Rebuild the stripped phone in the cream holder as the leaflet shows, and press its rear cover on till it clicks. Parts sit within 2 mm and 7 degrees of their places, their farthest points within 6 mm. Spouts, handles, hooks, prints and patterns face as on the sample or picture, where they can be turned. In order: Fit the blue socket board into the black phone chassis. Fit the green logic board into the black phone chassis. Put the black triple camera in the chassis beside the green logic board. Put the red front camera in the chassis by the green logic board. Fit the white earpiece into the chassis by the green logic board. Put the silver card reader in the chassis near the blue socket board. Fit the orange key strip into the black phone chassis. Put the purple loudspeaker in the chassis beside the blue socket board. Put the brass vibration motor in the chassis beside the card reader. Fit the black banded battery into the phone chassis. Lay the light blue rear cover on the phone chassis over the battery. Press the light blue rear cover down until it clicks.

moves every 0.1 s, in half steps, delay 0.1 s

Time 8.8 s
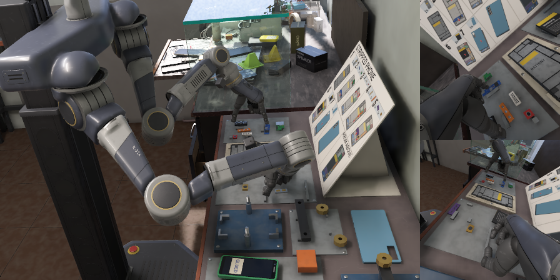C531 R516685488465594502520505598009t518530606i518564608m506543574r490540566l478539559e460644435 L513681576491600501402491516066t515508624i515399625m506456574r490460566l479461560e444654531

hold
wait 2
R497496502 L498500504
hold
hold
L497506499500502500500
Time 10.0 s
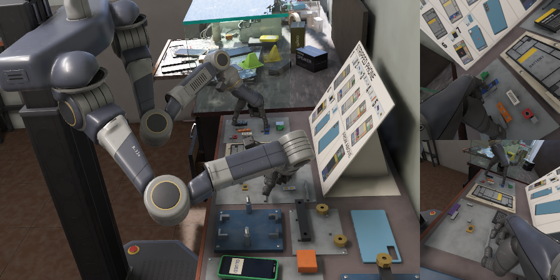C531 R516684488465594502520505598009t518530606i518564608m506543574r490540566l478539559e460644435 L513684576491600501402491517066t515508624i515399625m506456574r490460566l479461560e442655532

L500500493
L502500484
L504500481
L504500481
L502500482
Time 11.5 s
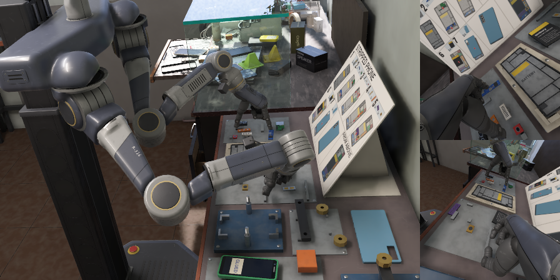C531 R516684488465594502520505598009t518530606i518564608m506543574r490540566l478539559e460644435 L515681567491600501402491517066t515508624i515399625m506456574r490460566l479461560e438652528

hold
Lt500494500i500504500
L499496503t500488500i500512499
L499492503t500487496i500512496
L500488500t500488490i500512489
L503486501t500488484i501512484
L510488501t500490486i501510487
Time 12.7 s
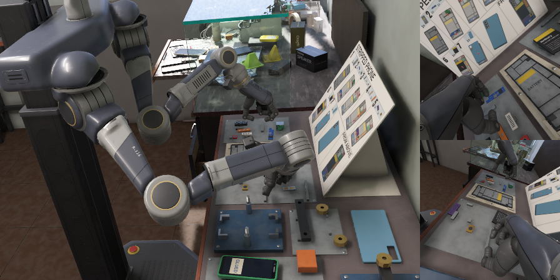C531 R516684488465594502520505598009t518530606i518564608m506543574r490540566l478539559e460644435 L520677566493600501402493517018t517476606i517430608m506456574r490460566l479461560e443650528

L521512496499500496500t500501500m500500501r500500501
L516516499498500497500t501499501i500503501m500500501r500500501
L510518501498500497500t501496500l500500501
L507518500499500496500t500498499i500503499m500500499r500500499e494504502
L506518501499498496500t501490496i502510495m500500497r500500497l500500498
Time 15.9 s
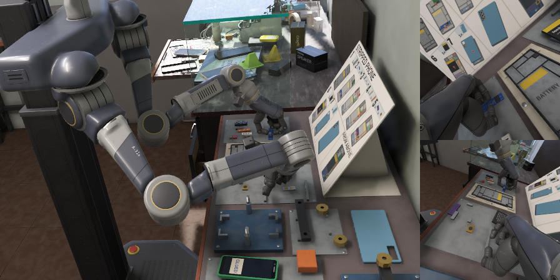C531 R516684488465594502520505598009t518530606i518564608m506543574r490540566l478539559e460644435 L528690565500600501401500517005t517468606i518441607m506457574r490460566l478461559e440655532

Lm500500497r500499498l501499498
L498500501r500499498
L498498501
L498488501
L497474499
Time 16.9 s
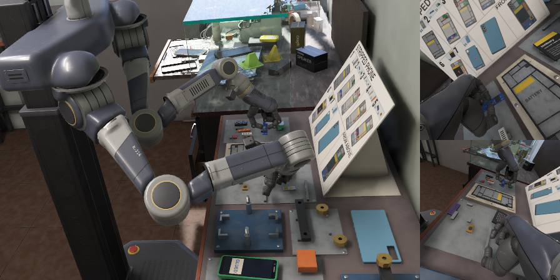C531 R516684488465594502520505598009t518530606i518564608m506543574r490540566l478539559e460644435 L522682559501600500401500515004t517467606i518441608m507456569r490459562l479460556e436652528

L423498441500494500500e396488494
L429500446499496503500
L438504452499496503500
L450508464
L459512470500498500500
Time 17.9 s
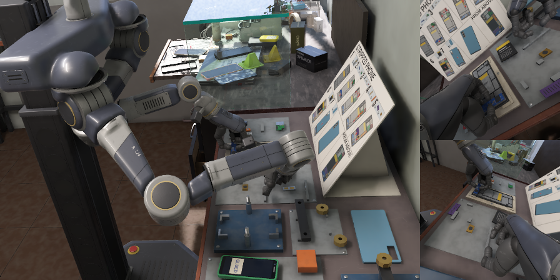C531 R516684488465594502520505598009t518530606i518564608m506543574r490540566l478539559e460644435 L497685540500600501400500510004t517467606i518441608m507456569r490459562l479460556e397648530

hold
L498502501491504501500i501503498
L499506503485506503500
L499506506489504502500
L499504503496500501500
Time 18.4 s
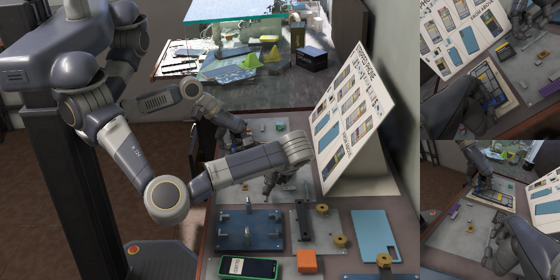C531 R516684488465594502520505598009t518530606i518564608m506543574r490540566l478539559e460644435 L497686540499600494401499512004t517467606i519441608m507456569r490459562l479460556e399649530

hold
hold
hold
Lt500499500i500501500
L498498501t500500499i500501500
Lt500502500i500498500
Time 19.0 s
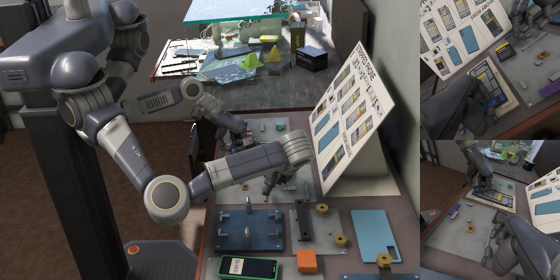C531 R516684488465594502520505598009t518530606i518564608m506543574r490540566l478539559e460644435 L497687540498600493401499512004t517467607i519441608m507456569r490459562l479460556e399650530

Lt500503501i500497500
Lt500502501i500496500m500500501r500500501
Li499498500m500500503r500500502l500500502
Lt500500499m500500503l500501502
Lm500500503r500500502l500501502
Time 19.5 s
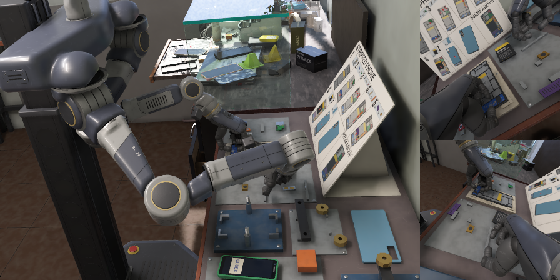C531 R516684488465594502520505598009t518530606i518564608m506543574r490540566l478539559e460644435 L497687540498600493401499512008t517470607i518437608m507457571r490459563l479460557e399649530

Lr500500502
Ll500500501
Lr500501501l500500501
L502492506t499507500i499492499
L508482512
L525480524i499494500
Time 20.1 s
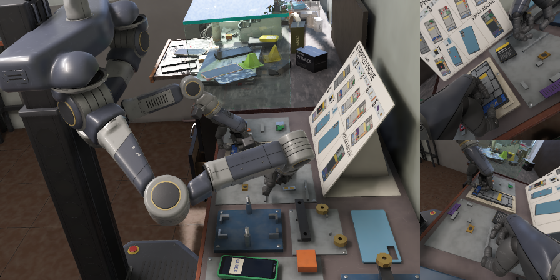C531 R516684488465594502520505598009t518530606i518564608m506543574r490540566l478539559e460644435 L498685540498600493401499512014t517474606i517433607m507457574r490460566l479461559e400649530

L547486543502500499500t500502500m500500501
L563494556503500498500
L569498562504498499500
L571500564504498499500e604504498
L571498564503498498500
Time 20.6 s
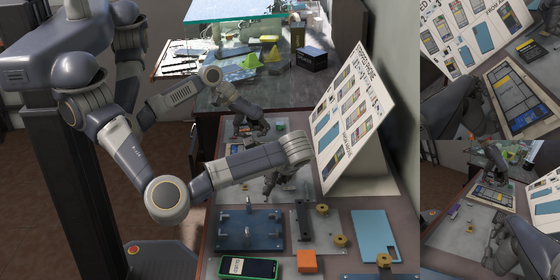C531 R516684488465594502520505598009t518530606i518564608m506543574r490540566l478539559e460644435 L514683554499600496401499511019t517477606i517429608m507457575r490460566l479461559e420653528

L569498562503498498500
L566500560503498498500
L558502553503498498500
L547506543503498498500
L535508532
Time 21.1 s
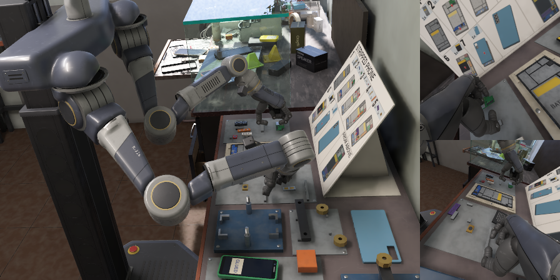C531 R516684488465594502520505598009t518530606i518564608m506543574r490540566l478539559e460644435 L532683569499600500401499510019t517477606i517429608m507457575r490460566l479461559e446653531

L521512522e527496509
L512510514
L503504505
hold
hold
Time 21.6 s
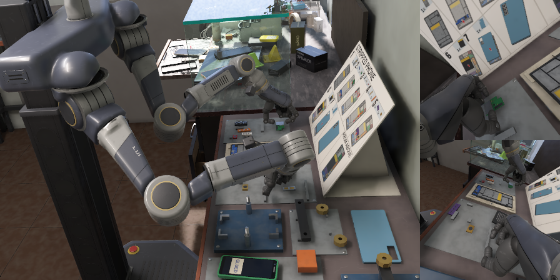C531 R516684488465594502520505598009t518530606i518564608m506543574r490540566l478539559e460644435 L537686573500600500400500510019t517477606i517429608m507457575r490460566l479461559e452652534

hold
L499506503
L499512503
L498512501501500502500
L498508501
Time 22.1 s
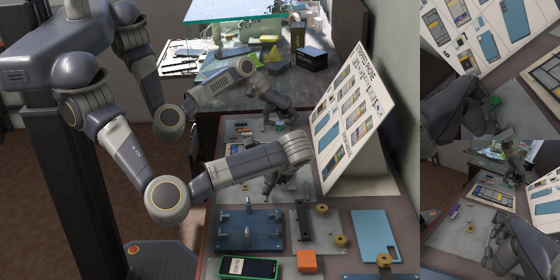C531 R516684488465594502520505598009t518530606i518564608m506543574r490540566l478539559e460644435 L537688573500600500400500510019t517477606i517429608m507457575r490460566l479461559e452653534

hold
hold
hold
Lt501492500i501505500
Lt501490500
Lt500496500i500505500
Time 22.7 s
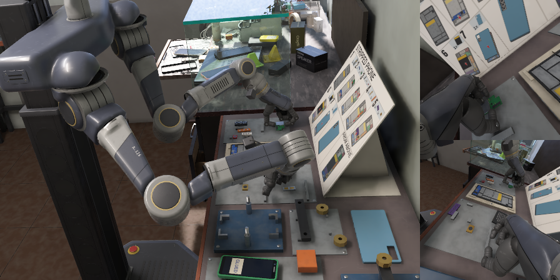C531 R516684488465594502520505598009t518530606i518564608m506543574r490540566l478539559e460644435 L537688573499600501400499510014t517473606i517432608m507457575r490460566l479461559e451653534

Lt500503500i500501500
Li500502499m500500498r500500499l500500499
Lt500501499i501503499m500500497r500499498l500500498
Lm500500497r500500497
Lt500497500i500503500m500500502r500500501l500500501
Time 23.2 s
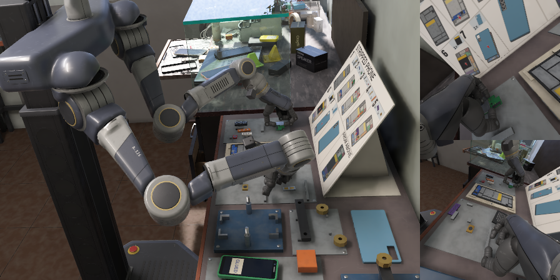C531 R516684488465594502520505598009t518530606i518564608m506543574r490540566l478539559e460644435 L537688573499600501400499510013t517474606i518435607m507457572r490460564l478461558e451653534

Lt500498500i500501500m500500502
Lm500500499r499500500l501500500
Lr500499498l501499498
L498490501i500502499m500500497r500500497
L498480501r500499498l500500498
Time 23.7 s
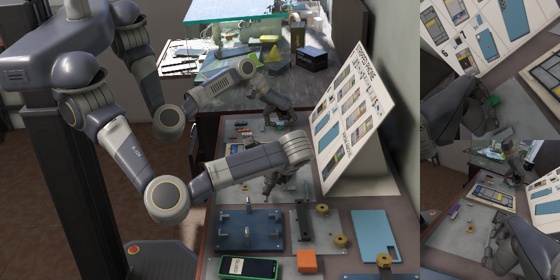C531 R516684488465594502520505598009t518530606i518564608m506543574r490540566l478539559e460644435 L537688573499600501400499510012t517473607i518435608m507457571r490459564l479460557e451653534

L498482501
hold
hold
L499486503
L497474499
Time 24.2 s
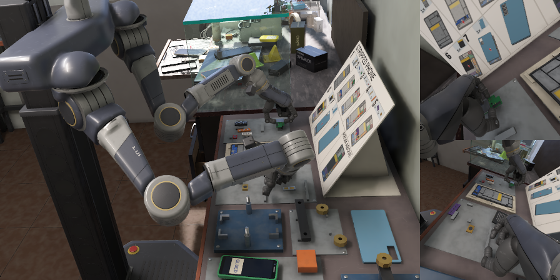C531 R516684488465594502520505598009t518530606i518564608m506543574r490540566l478539559e460644435 L537685573499600501400499510012t517473607i517435608m507457570r490459562l479461556e452652534

L493472486
L490476466
L483484442e465490475
L479494421e445492471
L477498410e439496476
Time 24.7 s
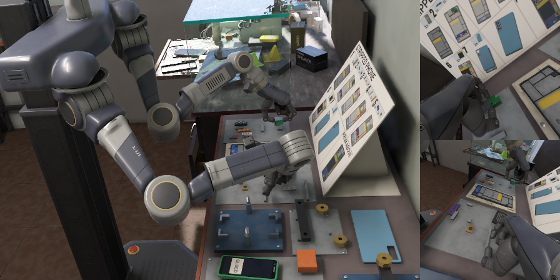C531 R516684488465594502520505598009t518530606i518564608m506543574r490540566l478539559e460644435 L534679563499600500400499510012t517473607i517435608m507457570r490459562l479461556e449650530

L477500410e439498480
L478502416e447496485
L480506429e456498491
L483512444e466502496
L488520460e476504499
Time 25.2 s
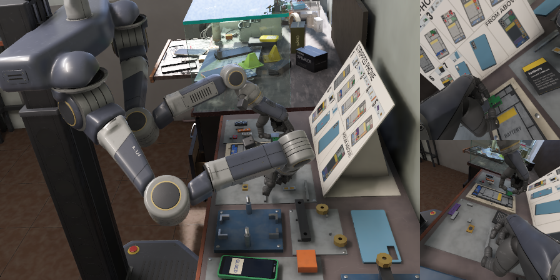C531 R516684488465594502520505598009t518530606i518564608m506543574r490540566l478539559e460644435 L529680540499600501400499510012t517473607i517435608m507457570r490459562l479461556e433649525

L492522474
L496520486
L497512495
hold
hold
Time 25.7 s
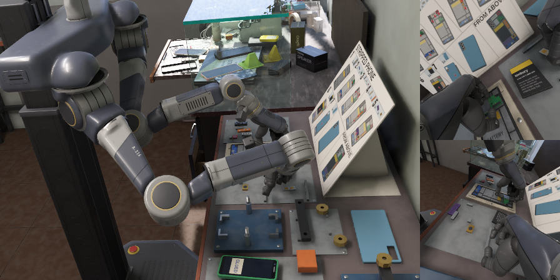C531 R516684488465594502520505598009t518530606i518564608m506543574r490540566l478539559e460644435 L527685535499600501400499510012t517473607i517435608m507457570r490459562l479461556e428651526

L498502504
L498506504
L499506503497500499500
L498504501
L499502503500500500500
hold
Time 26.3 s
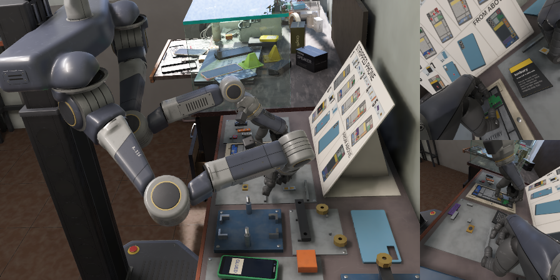C531 R516684488465594502520505598009t518530606i518564608m506543574r490540566l478539559e460644435 L527687535499600500400499510012t517473607i517435608m507457570r490459562l479461556e428652526

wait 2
Li500501499
L498498501t499500500i500501500
Lt500502500i500498500
L497498502t500504500i500497500
L497498502t500502500m500500501r500500501l500500501
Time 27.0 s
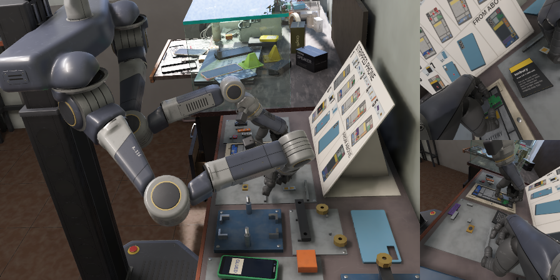C531 R516684488465594502520505598009t518530606i518564608m506543574r490540566l478539559e460644435 L527687535499600500400499510013t517473607i517435608m507457570r490459562l479461556e428652526

Lm500500502r500500502l500500502
Lm500500503
Lr500500502l500500502
Lm500500502
hold
Lr500501501
L497492507t499507500i499492499l501500501
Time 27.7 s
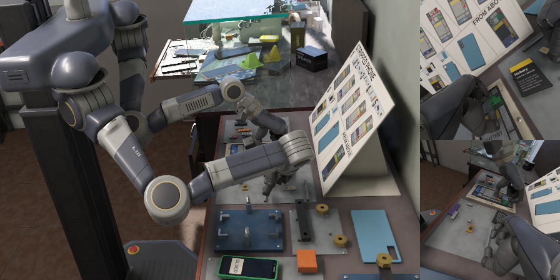C531 R516684488465594502520505598009t518530606i518564608m506543574r490540566l478539559e460644435 L527687535499600500400499510016t517475607i517432608m507457574r490459565l478461559e428652526

L492482517t498510501i498490500
L484478537t499508501
L471486562
L461494583500498500500e496516512
L458498592i500499500e500518514
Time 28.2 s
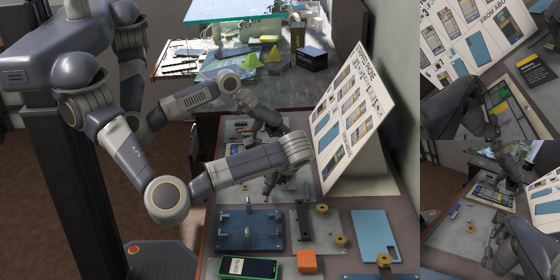C531 R516684488465594502520505598009t518530606i518564608m506543574r490540566l478539559e460644435 L524683543499600500400499510031t516485608i516422608m507457574r490460566l479461560e427653527

L459500594e506522520
L459500594500498500500e513524523
L459500591e517522522
L460500588e523522523
L463502579
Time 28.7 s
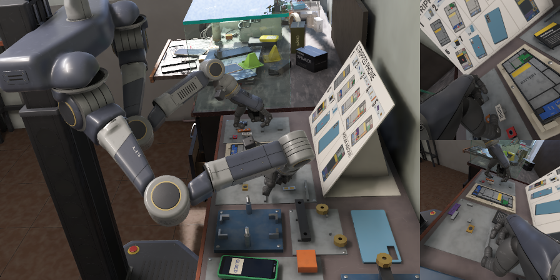C531 R516684488465594502520505598009t518530606i518564608m506543574r490540566l478539559e460645435 L513683568500600500400500508031t516485608i516421608m507457574r490460566l479461560e428659533

L471506565
L477512549
L486516533500498500500
L492512520
hold
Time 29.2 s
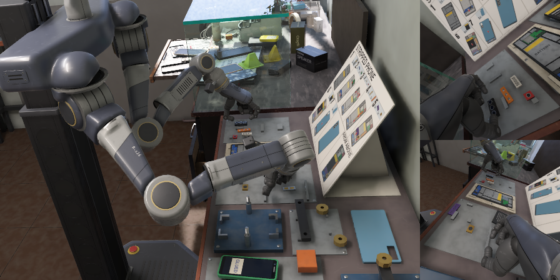C531 R516684488465594502520505598009t518530606i518564608m506543574r490540566l478539559e460644435 L506685584500600500400500507031t516485608i516421608m507457574r490460566l479461560e432664538

hold
hold
hold
L497510499
L497518499
L498516501
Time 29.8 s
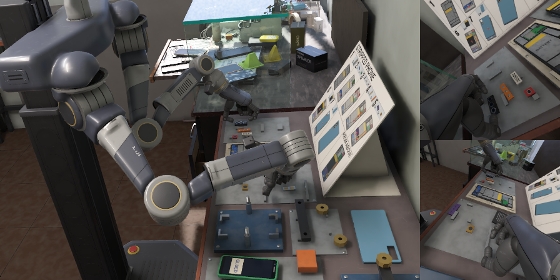C531 R516684488465594502520505598009t518530606i518564608m506543574r490540566l478539559e460644435 L505688585499600500400499507031t516485608i516421608m507457574r490460566l479461560e431664539

L498514501500502500500
hold
hold
hold
Lt501492499i501505500
Lt501490499
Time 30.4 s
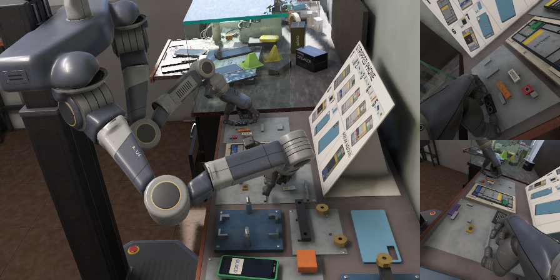C531 R516684488465594502520505598009t518530606i518564608m506543574r490540566l478539559e460644435 L505690585499600500400499508031t516485608i516421608m507457574r490460566l479461560e430664539

Lt501492499i501505500
L498500501t500503499i500501499
Lt499502499i500504499m500500498r500500498l500500498
Li500503499m500500497r500500497
Lt500498500m500500497r500500497l500500497
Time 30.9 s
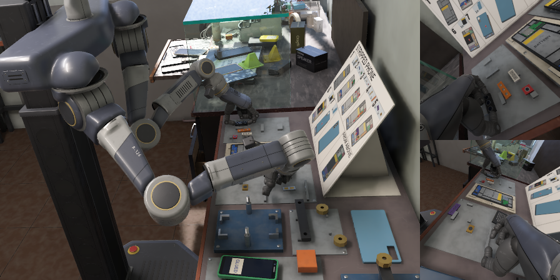C531 R516684488465594502520505598009t518530606i518564608m506543574r490540566l478539559e460644435 L505690585499600500400499508025t516481607i517425607m507457574r490460565l479461559e430664539

Lt501497500m500500497r500500497
Li500502500m500500497r500499498l500500498
Lr500499498l500499498
hold
Lt500497499m500499499
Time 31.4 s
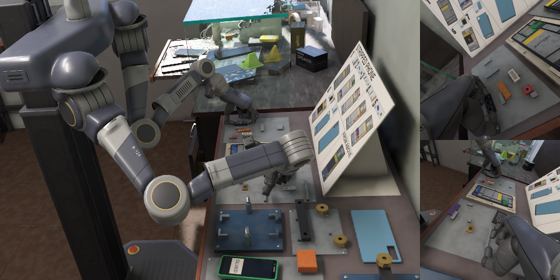C531 R516684488465594502520505598009t518530606i518564608m506543574r490540566l478539559e460644435 L505690585499600500400499508024t517480607i516426608m507457568r490459561l478460555e430664539

Li500503499m500499498r499499499l500500499
Lt500496499i501504499
Lr500499499
Lr500500499l501500499
hold
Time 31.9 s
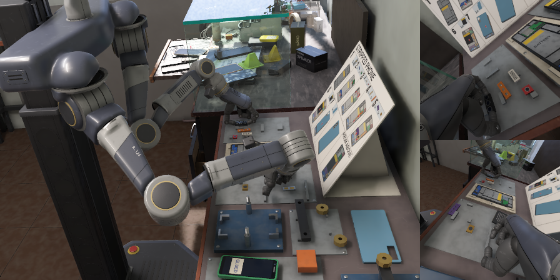C531 R516684488465594502520505598009t518530606i518564608m506543574r490540566l478539559e460644435 L505690585499600500400499508024t517480606i517426608m507456567r490458559l478460554e430664539

hold
L498488501
L500474500
L502464496
L509462485
L523472459e507480478
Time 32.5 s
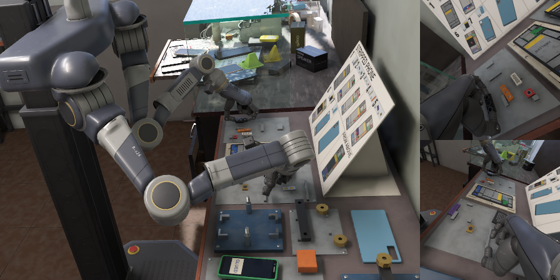C531 R516684488465594502520505598009t518530606i518564608m506543574r490540566l478539559e460644435 L506685584499600500400499508024t516480606i517426608m507456567r490458559l479460553e432664539

L538486434
L545494420
L549498415499502498500
L549498418
L547498422e503476476
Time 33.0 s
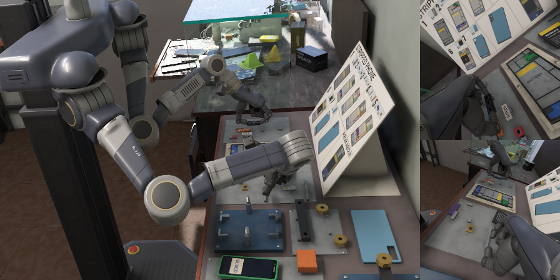C531 R516684488465594502520505598009t518530606i518564608m506543574r490540566l478539559e460644435 L516681566499600500400499509024t516480606i517426608m507456567r490458559l479460553e432659533

L542500429e507476478
L536502438500502500500e507482486
L529508450e506488491
L524512463
L515514476
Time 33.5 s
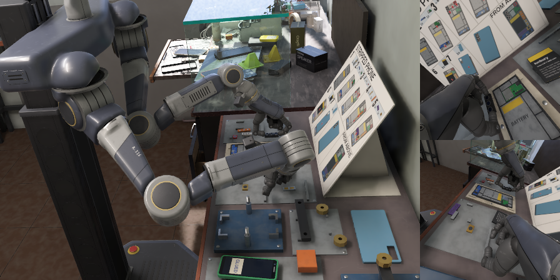C531 R516684488465594502520505598009t518530606i518564608m506543574r490540566l478539559e460644435 L528682547499600500400499510024t516480606i517426608m507456567r490458559l479460553e433653528

L507516486
L501510494
hold
hold
hold
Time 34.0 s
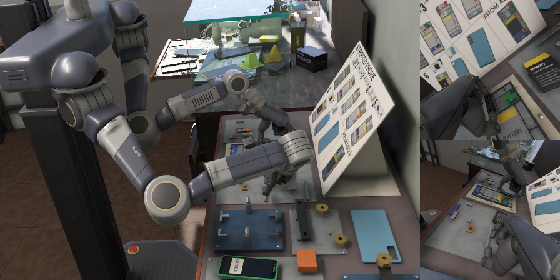C531 R516684488465594502520505598009t518530606i518564608m506543574r490540566l478539559e460644435 L530685543499600500400499510024t516480607i517426608m507456567r490458559l479460553e433653528

L497504502500496500500
L497506502501492502500
L499504503502492503500
L499502503
L498502501
hold
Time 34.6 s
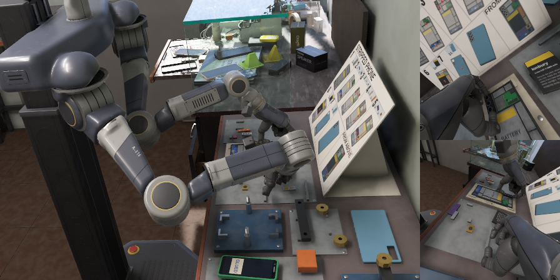C531 R516684488465594502520505598009t518530606i518564608m506543574r490540566l478539559e460644435 L530686543498600501400497505024t516480607i517426608m507456567r490458559l479460553e433653528

hold
hold
Lt501498500i500502500
Lt500499500i500501500
L498498504t500502500i500498500
Lt498503500i500497500
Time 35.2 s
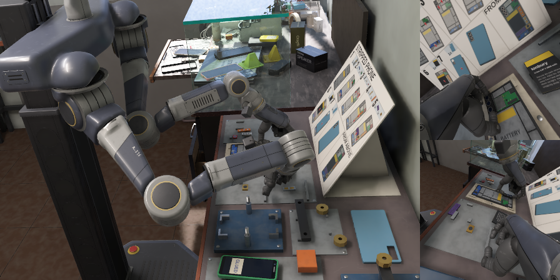C531 R516684488465594502520505598009t518530606i518564608m506543574r490540566l478539559e460644435 L530686543498600501400498505024t517480607i517426608m507456567r490458559l479460553e433653528

hold
Lt500502500m500501503r500500502l500500502
Lm500501505r500502503l500501504
Lt501500500m500500506r500502504
Li499500500r500502503l500501504
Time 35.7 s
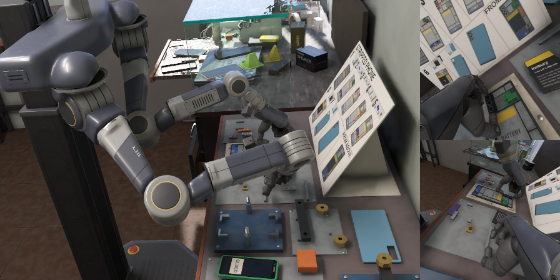C531 R516684488465594502520505598009t518530606i518564608m506543574r490540566l478539559e460644435 L530686543498600501400497505028t516483607i517424608m507457570r490460562l478460556e433653528

Lm500500502r500500502l500500502
Lm500500501r500500502l501500502
L495490503497504499500t501491500i501508500r500499502
L490472507497508499500t500494500i500502500
L477466515500524500500t500497499i500503499m500500498r500499499l500500498
L458476527500550500500t500497500i500505500m500500501r500500501l499500500e517510511
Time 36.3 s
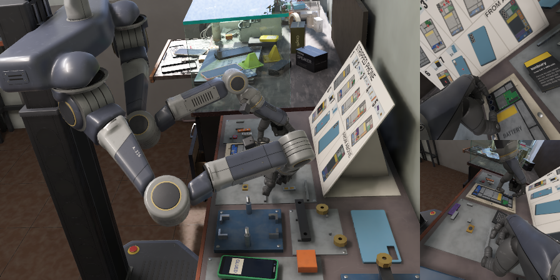C531 R516684488465594502520505598009t518530606i518564608m506543574r490540566l478539559e460644435 L529684544498600500400498508020t517477607i517428608m507456574r490460566l479461560e433653528

L448488537498570501500t501494500i501505500r500500501l500500501e527520523
L446496538498576501500t501498500i501505500e540524531
L446500538498576501500t500499500i500504500l501500500e546524534
L446500538498578501500t500499500i500503500e551522538
L454500532498566501500t500498500e545516535
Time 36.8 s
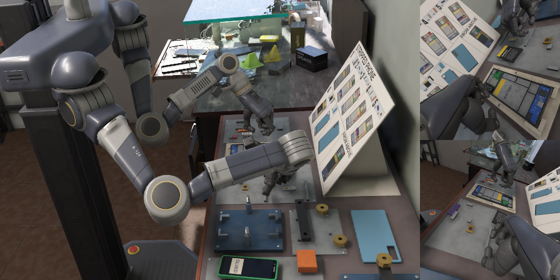C531 R516684488465594502520505598009t518530606i518564608m506543574r490540566l478539559e460645435 L516680553498600501423498564013t517473607i517434608m507456574r490460566l479461560e440658534

L468502521498542501500t500500499i500502499m500500499r500500499
L480502513498524501500t500498499i500504499m500500497r500500497l500500498
L488500515500518500500t500500499i500501500m499500500r499500500l500500499e527470480
L487502513500518500500t501499501i500499501r500500501l500500501e544410433
L483502507498522501500t500500501m500500502e544402435
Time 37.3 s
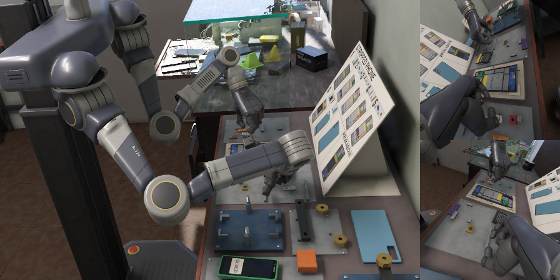C531 R516684488465594502520505598009t518530606i518564608m506543574r490540566l478539559e460644435 L509680559500600501454499589009t517471606i518438607m506456573r490460565l479461558e448658538

L480500506499522503500e536426464
L480502513501524502500e538432478
L473514520500540500500e553416482
L463524524499554498500e559416495
L470528520499542498500e543442503
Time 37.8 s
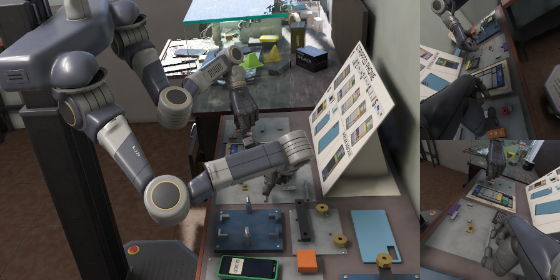C531 R516684488465594502520505598009t518530606i518564608m506543574r490540566l478539559e460644435 L503682561499600501478499598010t517471607i518436608m506456574r490460566l479461560e460635526

L484526513500520500500e522474505
L493516507e509492503
L497504502
hold
hold
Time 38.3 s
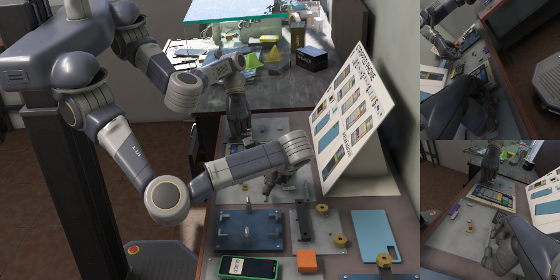C531 R516684488465594502520505598009t518530606i518564608m506543574r490540566l478539559e460644435 L499688564500600500498500600010t517471607i518436608m506456574r490460566l479461560e466627527

L498504501e504496502
L499510503e507488500
L499512503e508488502
L498508501e507490503
L498504501e506490501
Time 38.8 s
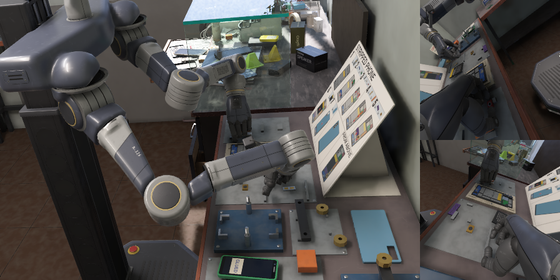C531 R516684488465594502520505598009t518530606i518564608m506543574r490540566l478539559e460644435 L499690564499600500498500600010t517471607i518436608m506456574r490460566l479461560e467625527

Le503498501
hold
hold
Lt500496500i500504500
Lt500495500i500505500
Li500505500
